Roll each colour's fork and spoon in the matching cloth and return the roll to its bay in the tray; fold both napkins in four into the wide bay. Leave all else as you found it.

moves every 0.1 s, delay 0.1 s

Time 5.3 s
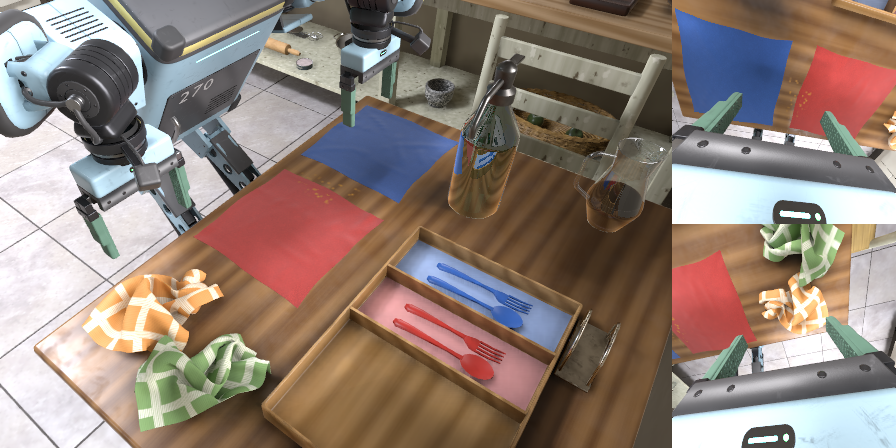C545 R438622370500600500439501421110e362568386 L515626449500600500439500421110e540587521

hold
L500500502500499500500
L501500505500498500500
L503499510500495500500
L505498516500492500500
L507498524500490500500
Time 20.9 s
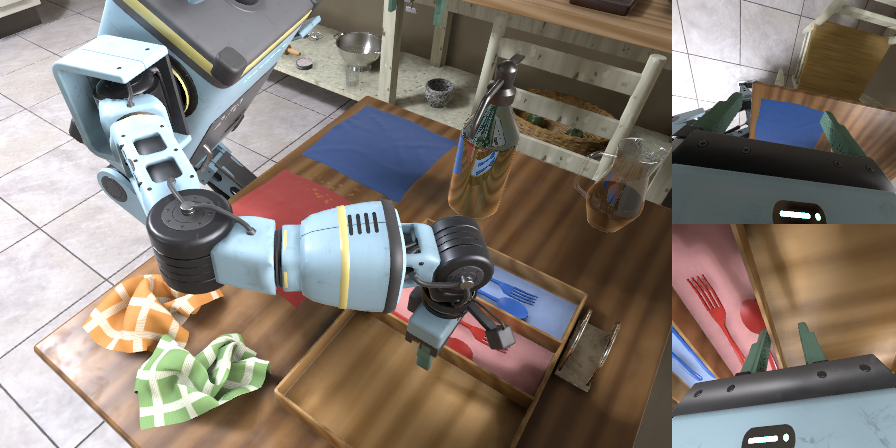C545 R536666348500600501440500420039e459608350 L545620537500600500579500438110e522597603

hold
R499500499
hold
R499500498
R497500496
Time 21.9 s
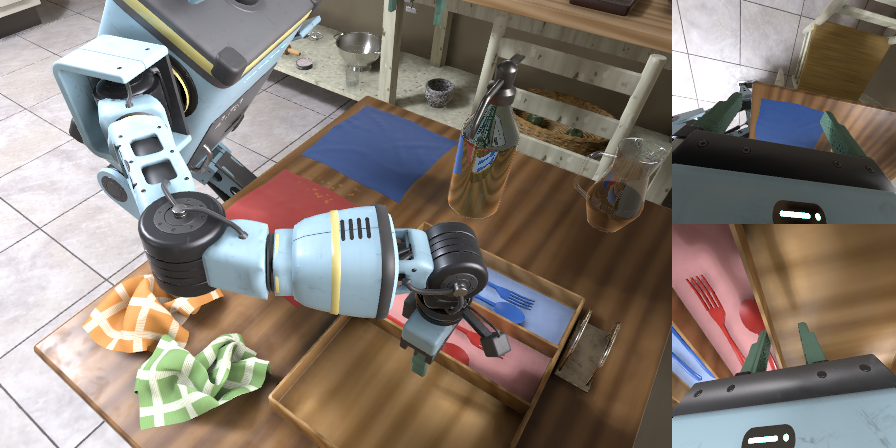C545 R534666345500600501440500420040e457608349 L545620537500600500579500438110e522597603

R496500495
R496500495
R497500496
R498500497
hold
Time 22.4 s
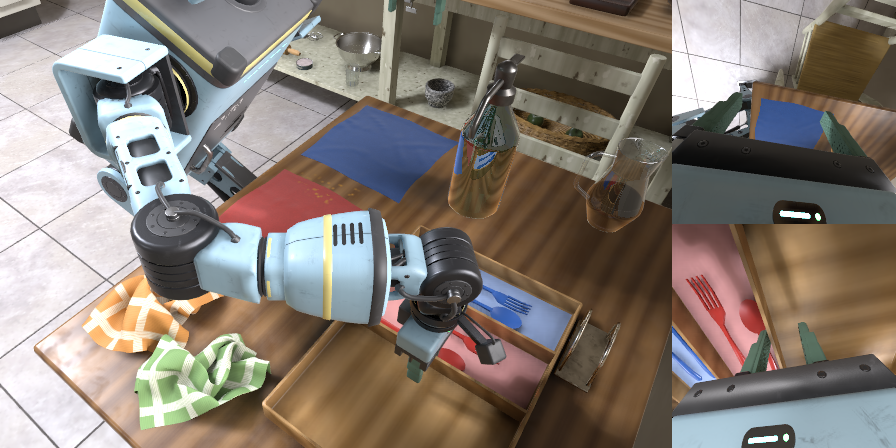C545 R533666343500600501440500420040e456608348 L545620537500600500579500438110e522597603

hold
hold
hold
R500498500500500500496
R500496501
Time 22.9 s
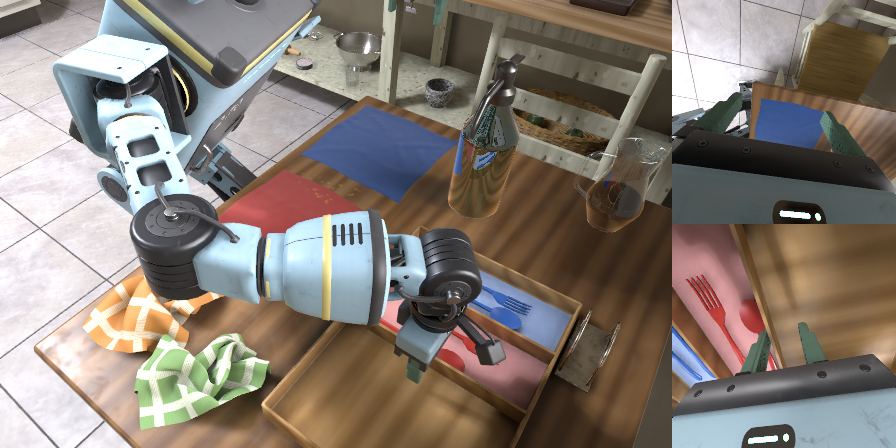C545 R532665343500600501440501420040e455608348 L545620537500600500579500438110e522597603

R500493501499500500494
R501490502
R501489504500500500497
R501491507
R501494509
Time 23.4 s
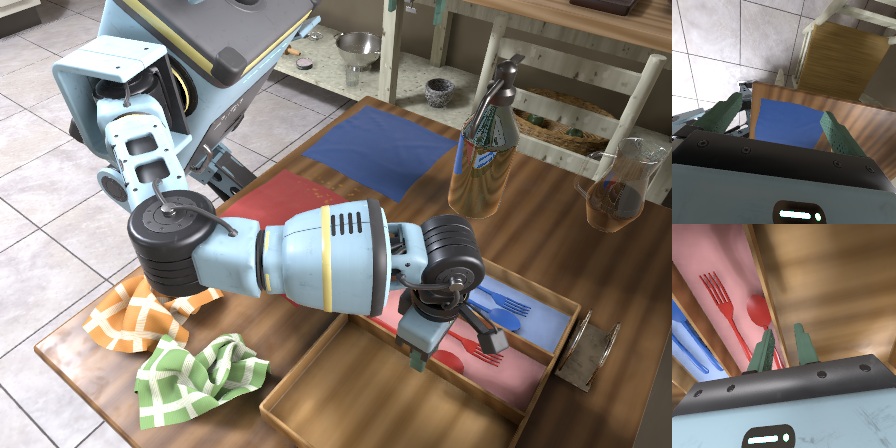C545 R533661344500600500440500420028e455607348 L545620537500600500579500438110e522597603

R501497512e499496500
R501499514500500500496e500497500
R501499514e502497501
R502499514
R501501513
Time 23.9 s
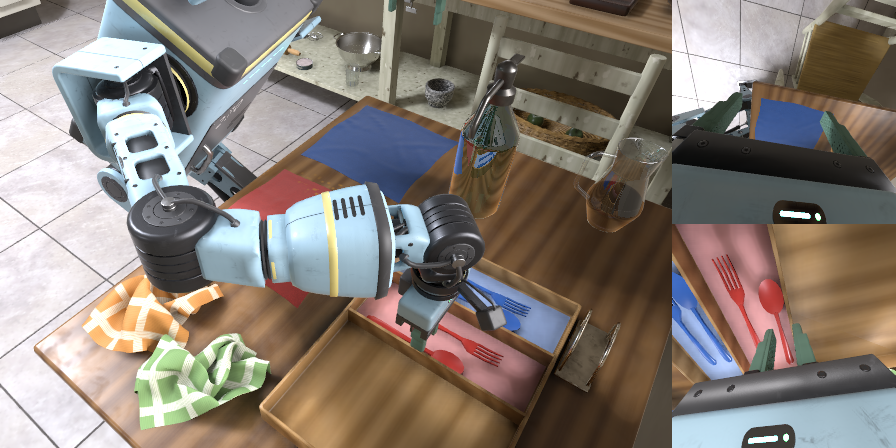C545 R533659351500600500440500420024e456605348 L545620537500600500579500438110e522597603

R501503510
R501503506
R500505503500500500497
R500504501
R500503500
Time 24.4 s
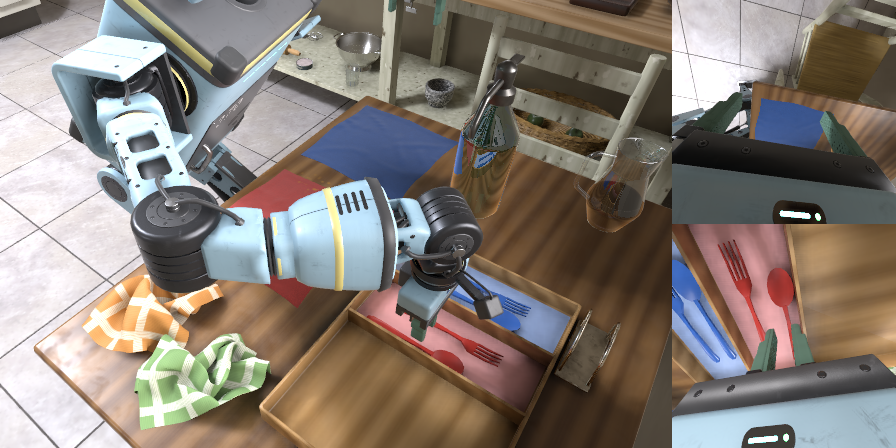C545 R533661355500600500440500420021e456606349 L545620537500600500579500438110e522597603

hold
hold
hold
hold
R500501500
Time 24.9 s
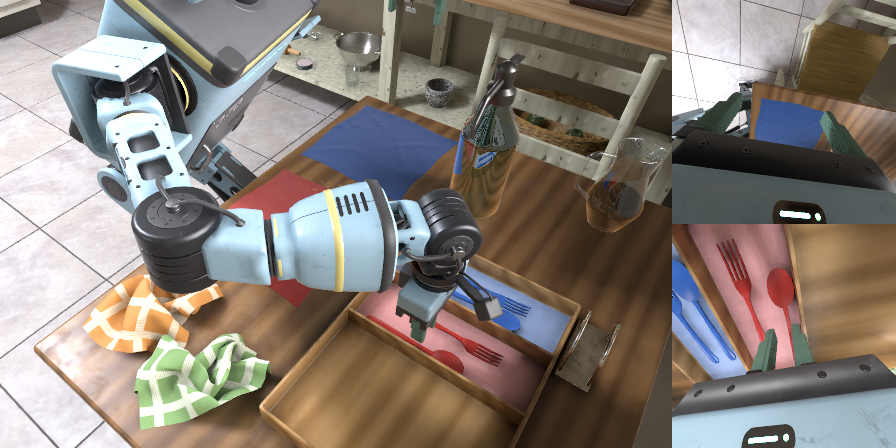C545 R534662355500600500440500420021e457606349 L545620537500600500579500438110e522597603

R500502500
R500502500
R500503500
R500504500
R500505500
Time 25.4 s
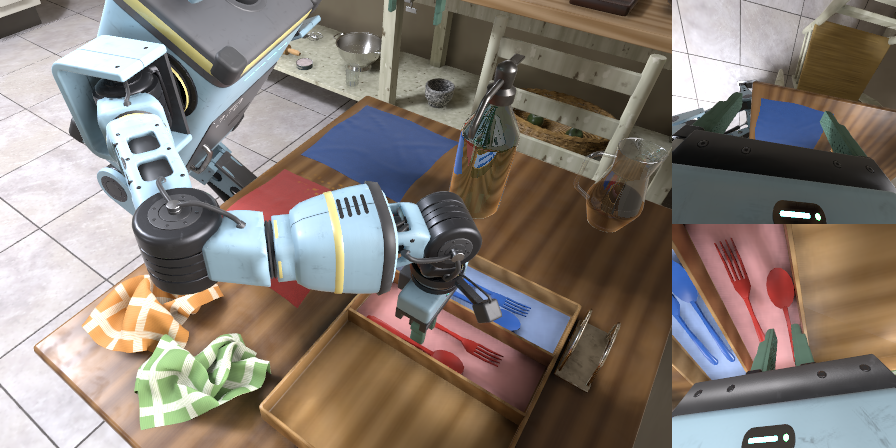C545 R534663355500600500440500420021e457607349 L545620537500600500579500438110e522597603

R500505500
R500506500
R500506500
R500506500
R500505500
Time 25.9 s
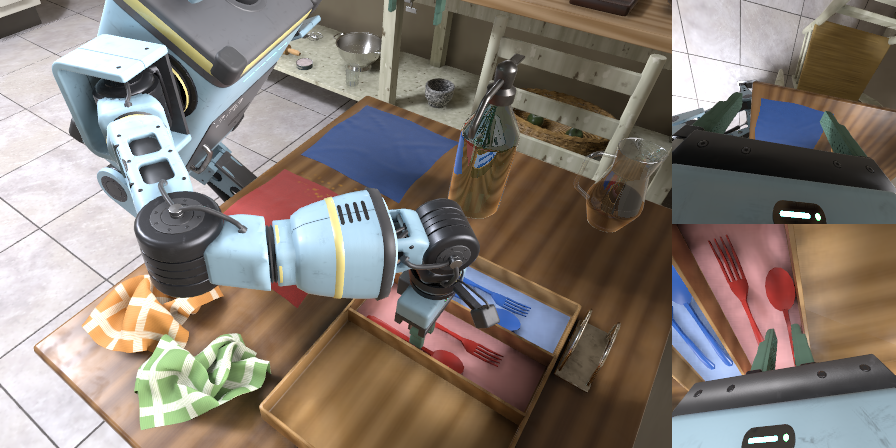C545 R534666355500600500440500420021e457608349 L545620537500600500579500438110e522597603

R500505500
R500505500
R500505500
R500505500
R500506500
